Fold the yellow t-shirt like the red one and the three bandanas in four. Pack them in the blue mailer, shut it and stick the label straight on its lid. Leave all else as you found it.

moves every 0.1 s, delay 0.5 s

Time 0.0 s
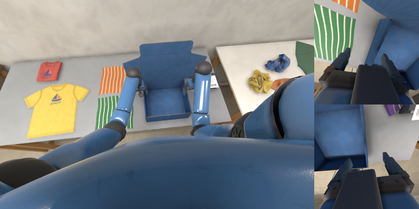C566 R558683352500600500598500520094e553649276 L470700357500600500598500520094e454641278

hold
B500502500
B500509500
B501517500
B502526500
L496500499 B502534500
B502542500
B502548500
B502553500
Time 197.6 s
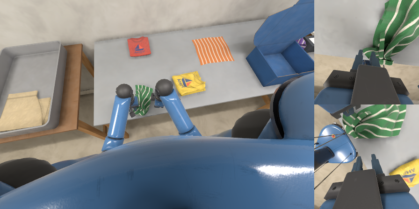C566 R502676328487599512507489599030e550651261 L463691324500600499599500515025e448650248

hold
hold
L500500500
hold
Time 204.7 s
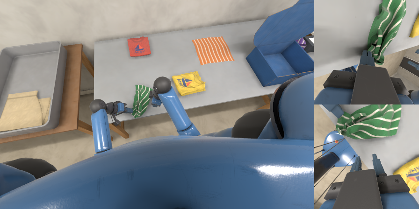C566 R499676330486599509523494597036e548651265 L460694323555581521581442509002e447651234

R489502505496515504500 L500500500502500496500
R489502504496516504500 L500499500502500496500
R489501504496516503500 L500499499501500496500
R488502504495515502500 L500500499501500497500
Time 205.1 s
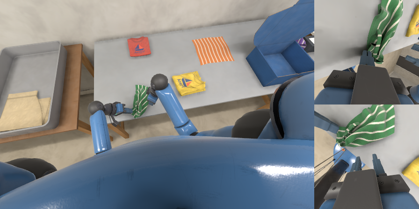C566 R494676333483598507545501589036e545650268 L460694323560577522578437508002e447651233

R486502504495515502500 L500500500501500497500
R484503504495515501500 L500500500501500497500
R483504504495515500500 L499500500501500498500
R483504503494515500500 L499499500501500498500
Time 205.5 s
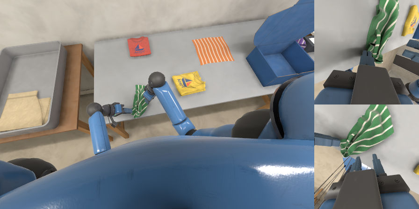C566 R490677335480598505563509578036e543650271 L460694323564573524574433506002e448651233

R482504503494515500500 L500499499501500498500
R483505502495516500500 L500500499501500498500
R484506502495516500500 L500500500501500498500
R485506501494515500500 L500499500501500498500
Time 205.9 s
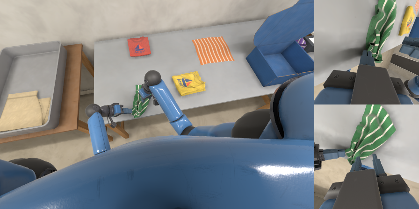C566 R484678337478598503579516560036e540649275 L460694323568569526571429505002e448651233

R487506501494514500500 L500499500501500498500
R491508499496513500500
R493511498497510501500 L500500500500500499500
R494516498498505501500
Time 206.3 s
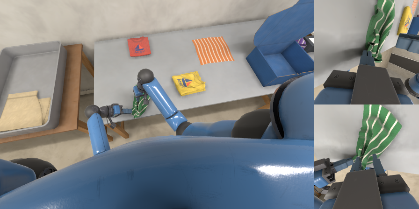C566 R475681338479598499592520535036e535647279 L459694323570566527568427504002e448651233

R495519499
R497518499
R499516499
R499511500
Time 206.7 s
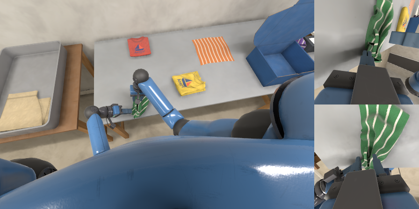C566 R469684339479598496597522512036e532646282 L459694323572564528566425503002e448651233

R500506500
R500502500
hold
R500501500
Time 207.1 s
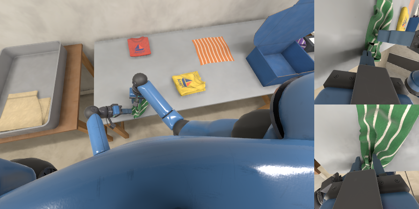C566 R467691338478597495597523507036e532646281 L459694323572564527566425503002e448651233

hold
R500501500500500500496
hold
R500501500500500500496
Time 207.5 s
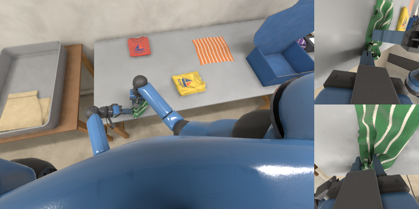C566 R467695338478597495597523507036e532646281 L459694323572564527566425503002e448651233

hold
R500500500500500500496
hold
R500500500500500500496
hold
R500500500500500500496
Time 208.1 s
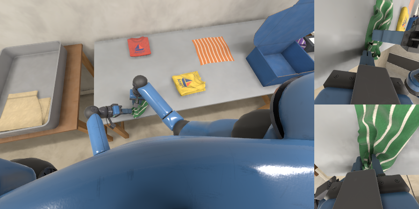C566 R467695338478597495597522507032e532646281 L459694323572564527566425503002e448651233

hold
R500500500500500500496
hold
R500499500500500500496
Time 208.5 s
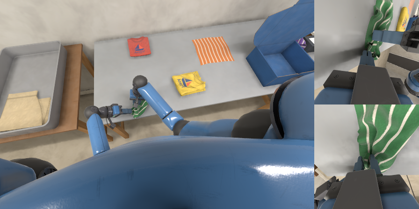C566 R467695338478597495597522507024e532646281 L459694323572564527566425503002e448651233

hold
R500500500500500500497
R500500500
R500500500500500500497
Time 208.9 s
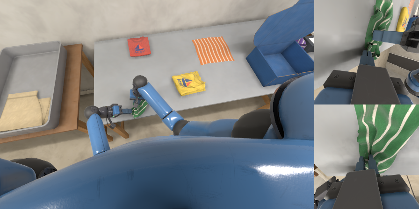C566 R467695338478597495597522507016e532646281 L459694323572564527566425503002e448651233

hold
hold
hold
R500500500500500500497
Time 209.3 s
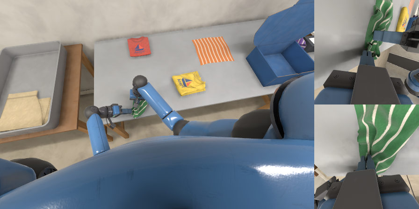C566 R467695338478597495597522507007e532646281 L459694323572564527566425503002e448651233

hold
R500499500
R500499500500500500505
hold
hold
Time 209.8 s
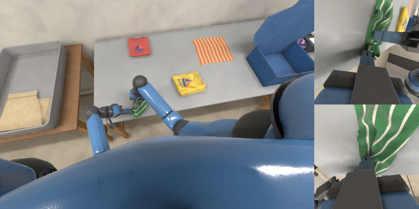C566 R467695338478597495597522507002e532646281 L459694323572564527566425503002e448651233

hold
hold
hold
hold
R501498500 L500498500
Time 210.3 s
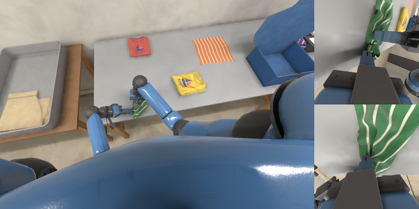C566 R467695338478597495597522507002e532646281 L459694323572564527566425503002e448651233

R502495501501500501500 L499497500
R503491502 L497496501500500501500
R503487503502500502500 L496494501500500502500
R503485504 L496493501500500503500
R504485504501500502500 L496493501499500503500
R504485504501500502500 L496493501499500502500
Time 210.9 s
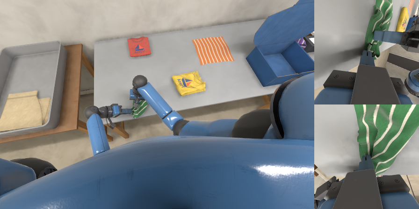C566 R467695338478597495597522507002e532646281 L459693323572564527566425503002e448651233

R504486503502501502500 L495494501500500502500
R504486503502501502500 L495494501500499502500
R504486503 L496493501499499502500
R503489503501500501500 L497495501499500502500
